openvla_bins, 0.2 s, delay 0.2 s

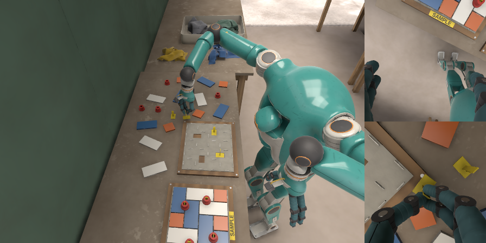R 24 -55 1330, 0 72 69, -69 -50 52, 0, tips 0 -6 145, 12 5 147, -12 4 146. L 301 232 741, 5 69 72, -29 -68 67, 126, tips 0 75 145, 12 -74 147, -12 -74 147. Base. Camera 995, -5 -69 -72

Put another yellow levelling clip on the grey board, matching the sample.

142 149 106 124 134 131 0 128 128 128 128 128 128 128 128 128 128 128 128 128 128 128 255 128 128 128 128 128 128 128 128 128 128 128 128
